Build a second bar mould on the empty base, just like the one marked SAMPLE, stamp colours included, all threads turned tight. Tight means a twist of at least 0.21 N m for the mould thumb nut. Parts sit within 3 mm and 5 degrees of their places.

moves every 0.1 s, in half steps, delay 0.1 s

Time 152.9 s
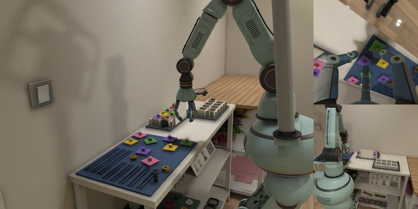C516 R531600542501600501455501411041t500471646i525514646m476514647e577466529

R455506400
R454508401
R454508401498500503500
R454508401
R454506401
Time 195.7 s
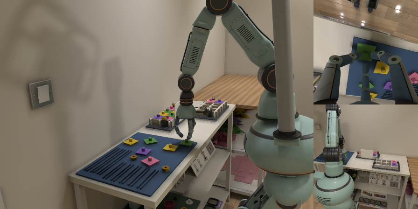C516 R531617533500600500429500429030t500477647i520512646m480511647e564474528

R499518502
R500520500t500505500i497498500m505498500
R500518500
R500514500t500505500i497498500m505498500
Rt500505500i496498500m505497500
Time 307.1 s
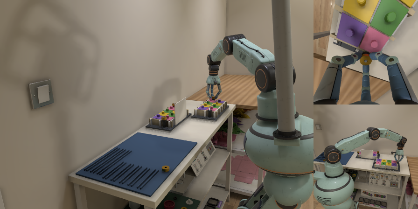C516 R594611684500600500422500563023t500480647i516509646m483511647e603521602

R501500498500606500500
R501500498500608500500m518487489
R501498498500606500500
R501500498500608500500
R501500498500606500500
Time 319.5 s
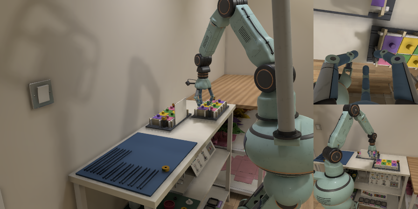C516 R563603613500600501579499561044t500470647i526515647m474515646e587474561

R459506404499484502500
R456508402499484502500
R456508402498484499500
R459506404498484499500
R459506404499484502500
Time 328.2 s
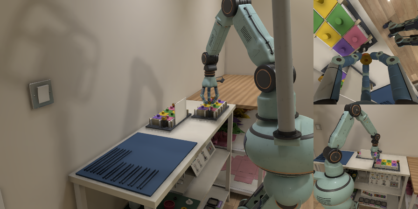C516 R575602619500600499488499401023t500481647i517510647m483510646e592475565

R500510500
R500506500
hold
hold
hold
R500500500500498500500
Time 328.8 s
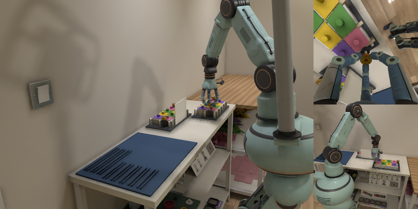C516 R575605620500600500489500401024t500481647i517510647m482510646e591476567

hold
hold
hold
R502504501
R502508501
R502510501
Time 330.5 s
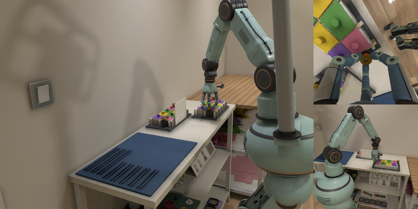C516 R575611621500600500489500401024t500481647i517510647m482510646e590479570

Rt500514493i484488490m515491492
R500502500500514500500i483487490m516490492
R500502500500536500500t500515493
R500502500500562500500
R500502500500588500500i482488490
R501502498500604500500
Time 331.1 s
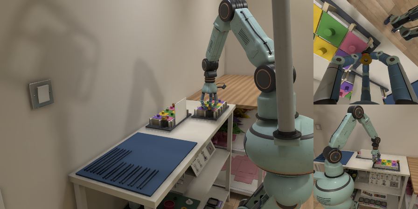C516 R575611621500600500456500410023t500482646i518509646m483510646e590479570

R501502498500608500500
R501502498500606500500
R499500497500606500500
R499500497500608500500
R498502499500608500500
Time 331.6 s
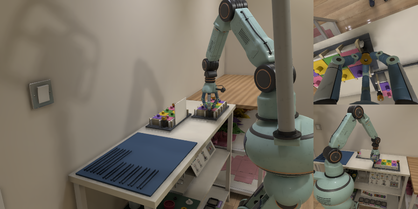C516 R576611621500600500401500489023t500481647i518509646m483510646e590479570

R498500499500606500500
R498500499500606500500
R497500498500606500500
R497500498500606500500
R497500498500608500500
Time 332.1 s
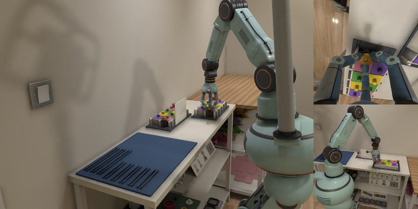C516 R576611620500600500437500578023t500481647i517509646m483510646e590479570

R497500498500608500500
R498500499500606500500
R498500499500606500500
R498500499502606501500
R497500501502606501500
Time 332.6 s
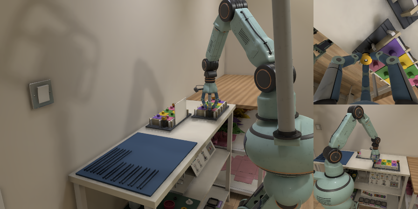C516 R576611620500600500533500594023t500482647i517510646m483510646e590479570

R497500501500606500500
R497500501500606500500
R497500501500606500500
R498500499500606500500
R498500499500606500500
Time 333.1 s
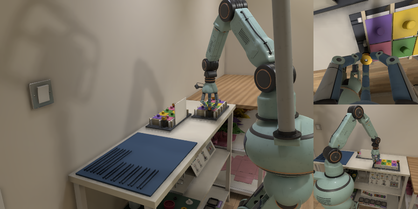C516 R575611620500600500597500523023t500482646i517510647m483510646e590479570

R498500499501606498500
R500500500501606498500i482489490m515489491
R500500500500604500500
R500500500500590500500
R500500500500570500500t501514494i482490491m514490492
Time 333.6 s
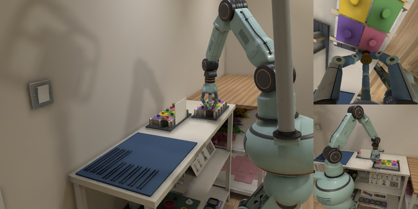C516 R575611620500600500573500431023t500481647i518509647m483510646e590479570

R500500500500544500500t500507497i491495496m507495496
R500500500500518500500t500499500i501500500m500501500
Rt500498500i502501500m498501500
Rt500496500i504502500m496502500
R500500500t500494500i504503500m495502500
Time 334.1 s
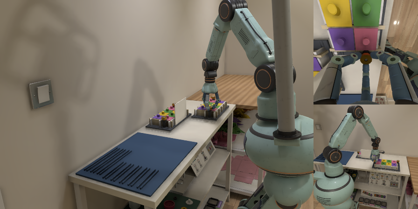C516 R575611620500600500551500414027t500479647i520510647m482511646e590479570

hold
Ri501502499m498501500
hold
R500498500500486500500i499500500
R500498500500464500500t500501499
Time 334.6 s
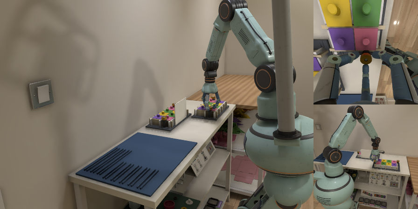C516 R575611620500600500553500415036t500474647i523513646m478513646e590479570

R500498500500436500500
R500498500500410500500
R500498500500398500500
R500498500500394500500
R500498500500394500500
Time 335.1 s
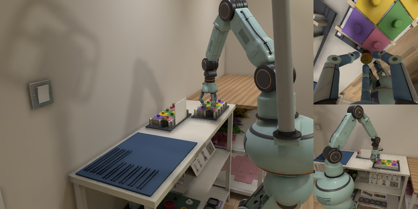C516 R575610620500600500597500474035t500475646i522513647m478513646e590479569

R500500500500392500500
R500500500499392502500
R500500500499392502500
R500500500500394500500
R500500500500394500500
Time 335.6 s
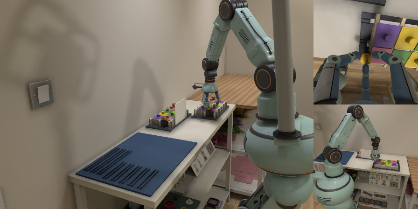C516 R575610620500600500572500569035t500475646i522513647m478513646e590479569

R500500500500394500500
R500500500500394500500
R500500500500394500500
R500500500498394499500
R500500500498392499500
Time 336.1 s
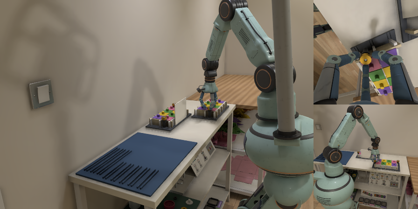C516 R575610620500600500479500598035t500475646i522513647m478513646e590479569

R500500500500394500500
R500500500500394500500
R500500500500394500500
R500500500500392500500
R500500500500394500500
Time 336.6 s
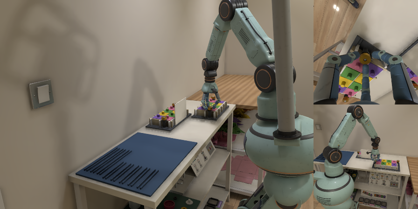C516 R575610620500600500406500533035t500475646i522513647m478513646e590479569

R500500500498394499500
R500500500498394499500
R500500500500392500500
R500502500500392500500
R500502500500394500500
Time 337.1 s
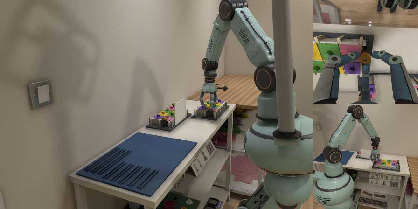C516 R575610620500600500423500437035t500475646i522513647m478513646e590479569

R500502500499394502500i498499499m501500500
R500502500499406502500t500504500i495497499m504498500
R500502500500430500500i495497500
R500502500500456500500m504498500
R500502500500482500500t500504500i501500500m504498500
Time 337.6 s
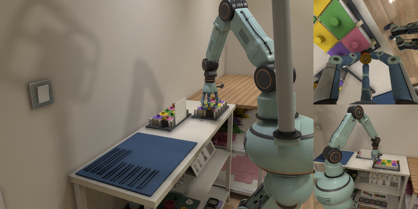C516 R575611620500600500494500400028t500478646i519511647m481511646e590479570

Rt500499500m504498500
Rm504497500
R500500500t500501499i497498499m501499499
Rt500507498i491495497m507496496
Rt500509497i489494496m508495495
R500500500500514500500
R500500500500536500500t500508497i490493495m510494495
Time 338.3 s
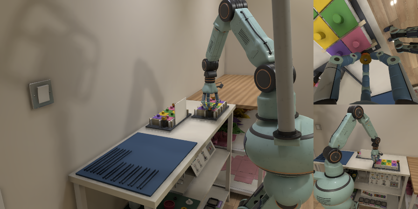C516 R575611620500600500498500400024t500479646i518511646m484510646e590479570

R500500500500564500500t500509496i488493494m511493494
R500500500500590500500
R500500500501604498500t500510496i487493494m511492494
R500498500501606498500t500512496i485492493m513491493
R501498498500608500500t500513495i484491492m515490492
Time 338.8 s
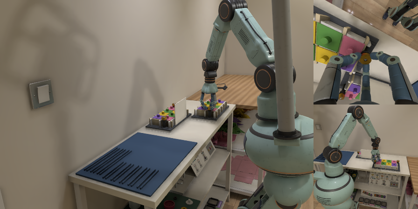C516 R575611620500600500437500422023t500479646i517510646m485510646e590479570

R501500498500606500500t500514494i483491491m516490491
R501500498500608500500i484491491
R501500498500608500500
R501500498500608500500
R499500497500606500500
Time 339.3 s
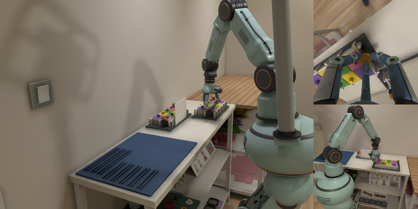C516 R575611621500600500401500514023t500480646i516510646m484510646e590479570

R499500497500608500500
R499500497500608500500
R499500497500608500500
R499500497500606500500
R497500496500608500500
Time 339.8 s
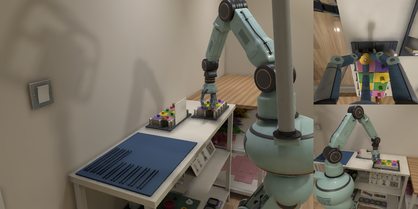C516 R575611621500600500460500592023t500480646i516511646m484510646e590479570

R497500496500608500500
R497500498500608500500i485489492m515489491
R497500498500608500500
R497500498502608501500
R498500499502606501500
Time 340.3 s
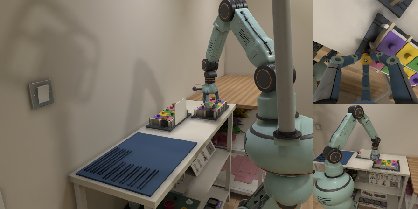C516 R576611620500600500557500582023t500481646i516511646m484510646e590480570

R498500499500608500500i485488491m516488490
R497500498500606500500
R496500500500606500500
R497498501500608500500
R497500501500608500500
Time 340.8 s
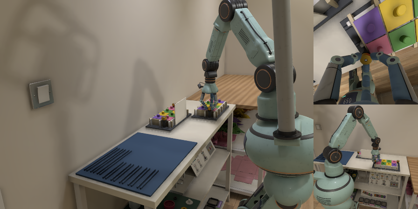C516 R576611620500600500600500494023t500481646i517511646m485510646e590479570

R497500501500608500500
R497498501501594498500
R497500501501572498500t499512494i484490491m514488492
R497500501500544500500t500506497i492495496m507494496
R499498502500518500500t500499500i500501500m499500500
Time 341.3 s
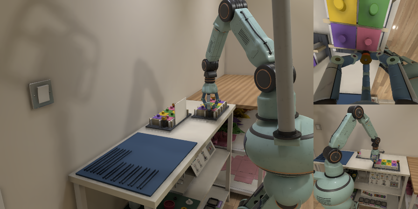C516 R575611620500600500558500418023t500480646i517511646m485510646e590480570

Rt500498500i502501500m498501500
Rt500496500i503502500m496502500
R500500500
Rt500498500i502501500
Rt500499500m498501500
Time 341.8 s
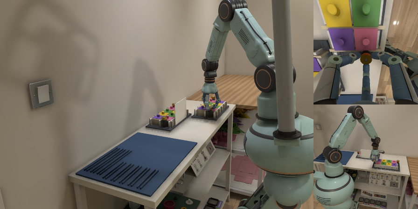C516 R575611620500600500551500414030t500476646i520513647m482512646e590479570

Rt500499500m498501500
R500500500500486500500i501500500m497500500
R500498500500464500500
R500498500500436500500
R500498500499410502500
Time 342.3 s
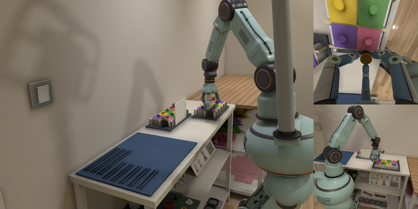C516 R575611620500600500567500426035t500475646i522513647m478513646e590479570

R500498500499398502500
R500498500500392500500t500499501
R500498500500394500500
R500498500500394500500
R500500500500392500500
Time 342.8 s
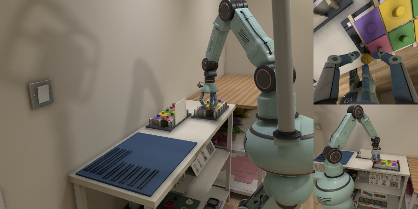C516 R575610620500600500599500514035t500474647i522513647m478513646e590479569

R500500500499394502500
R500500500499394502500
R500500500500394500500
R500500500500392500500
R500500500500392500500
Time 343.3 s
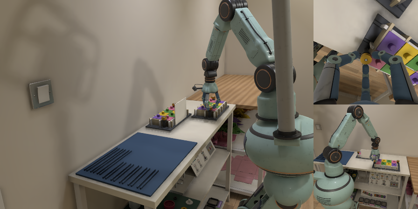C516 R575610620500600500539500592036t500474647i522513647m478513646e590479569

R500500500500394500500
R500500500498394499500
R500500500498394499500
R500500500500392500500
R500500500500394500500
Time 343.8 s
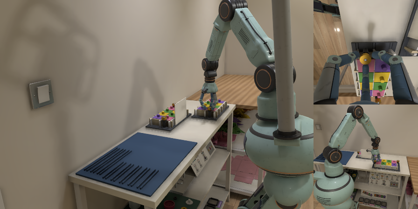C516 R575610620500600500442500581036t500474647i522513647m478513646e590479569

R500500500500394500500
R500500500500394500500
R500500500500392500500
R500500500500392500500
R500500500500392500500
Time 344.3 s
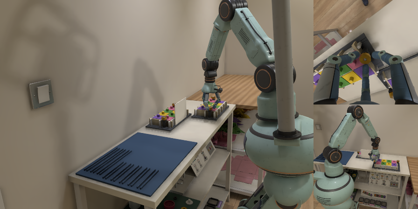C516 R575610620500600500400500493036t500474647i522513647m478513646e590479569

R500500500498394499500
R500502500498392499500
R500502500500392500500
R500502500500392500500t500502500i499499500
R500502500500408500500t500506500i496497500m503498501
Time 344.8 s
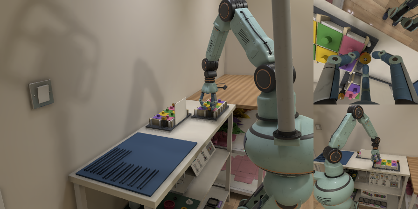C516 R575610620500600500454500411035t500474647i522513647m478513646e590479570

R500502500499428502500
R500502500500456500500t500506500i496497500m504498501
R500502500500484500500t500501500i500499500m505497500
Rt500500499m505497499
R498500499500500500500m506497500
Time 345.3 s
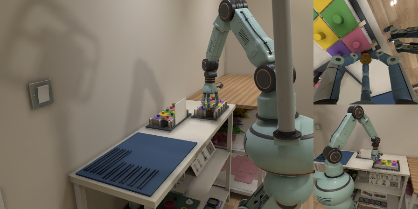C516 R575611620500600500498500400027t500478648i519511647m482510647e590479570

Rt500506498i495498498m504498498
R500500500t500512496i488494495m509495495
Rt500514495i485492493m512493493
R500500500500514500500
R501500498500538500500t500513494i485491492m513492492
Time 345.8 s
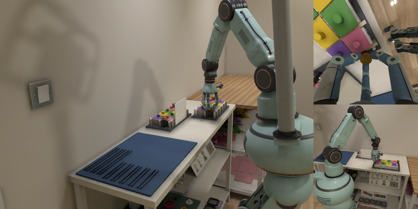C516 R575611620500600500497500400024t500480647i519510647m484509647e590479570

R501500498500564500500i484492492m513491492
R500500500500590500500t500514494i483492492m514490492
R500500500500602500500t500515493i482491491m516489491
R501498498500608500500t500516493i481491490m516489490
R501498498500608500500m517489490
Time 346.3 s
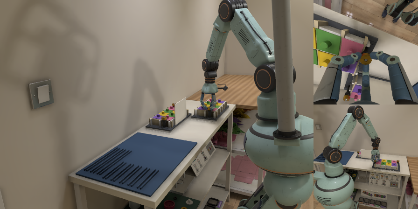C516 R575611620500600500429500429023t500480647i518509646m484509646e590480570

R500500500500606500500i482491491
R498500499500608500500
R498498499500608500500
R498500499500606500500
R498500499500606500500
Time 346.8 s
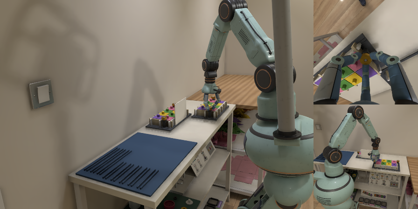C516 R575611621500600500403500524023t500480647i517509646m484509646e590480570

R500498500500608500500
R500500500500606500500
R498500499500608500500
R498498499500606500500
R498500499500608500500
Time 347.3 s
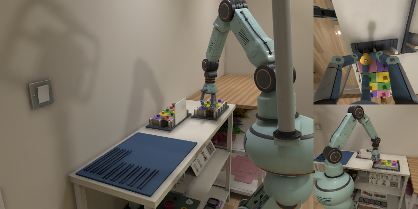C516 R576611620500600500469500595023t500480647i517510646m484509647e590480570

R498500499500608500500
R500498500500606500500
R500500500501608498500
R500500500501608498500
R500500500502608501500
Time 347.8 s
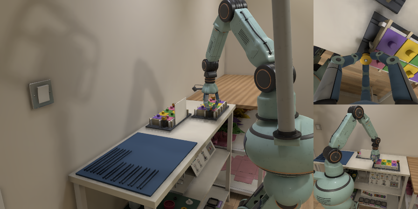C516 R575611620500600500565500576023t500481647i517510646m484510647e590480570

R500500500502608501500
R500498500500608500500
R500500500500608500500
R500500500500608500500
R500498500500606500500
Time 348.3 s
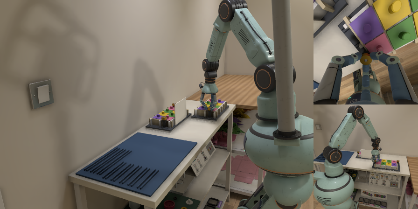C516 R575611620500600500599500484023t500481647i518510646m484510647e590480570

R500500500500608500500
R500500500501594498500
R500500500501572498500t500514494i483491491m517488490
R500500500500544500500t500507497i491496496m508494496
Rt500499500i500500501m500501500
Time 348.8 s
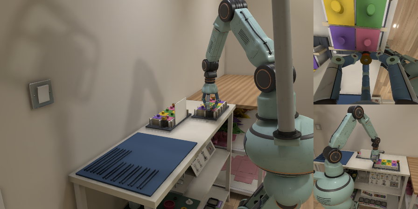C516 R575611620500600500555500416023t500481647i518510646m484510647e590480570

Rt500498500i502501500m498501500
R500500500500500500500t500496500i504502500m496502500
Rt500495499i505503499m495503499
hold
Rt500498500i501501500m497501500
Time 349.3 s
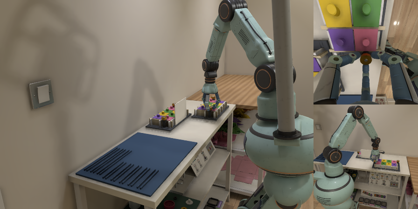C516 R575611620500600500552500414033t500475647i522512646m479512646e590480570

hold
R500498500500486500500
R500498500500464500500
R500498500500436500500
R500498500500412500500
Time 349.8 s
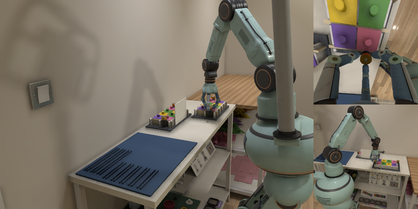C516 R575611620500600500567500426036t500474647i522513647m477513647e590479570

R500496500500398500500
R500498500498394499500
R500498500498392499500
R500500500499392502500
R500500500499392502500
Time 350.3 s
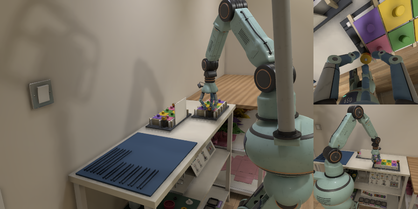C516 R575610620500600500599500515036t500474647i522513647m477513647e590479570

R500500500500394500500
R500500500500392500500
R500500500500394500500
R500500500500394500500
R500500500499392502500
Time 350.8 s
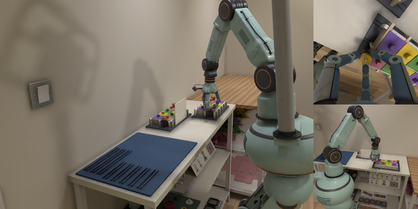C516 R575610620500600500539500592036t500474647i522513647m477513647e590479570

R500500500499394502500
R500500500500394500500
R500500500500392500500
R500500500500394500500
R500500500500394500500
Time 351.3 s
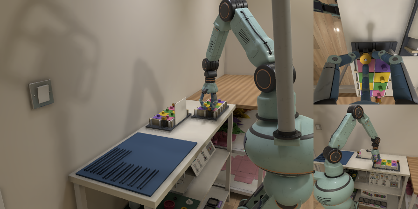C516 R575610620500600500442500581036t500474647i522513647m477513647e590479570

R500500500500394500500
R500500500500392500500
R500500500500394500500
R500500500500392500500
R500500500500392500500
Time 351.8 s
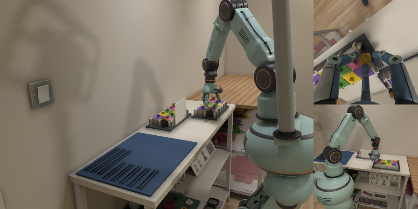C516 R575610620499600500400499493036t500474647i522513647m477513647e590479570

R500500500500394500500
R500502500500394500500
R500502500500392500500
R500502500500394500500t500502500i499499500m501500500
R500502500500408500500t500505500i496497500m504498500
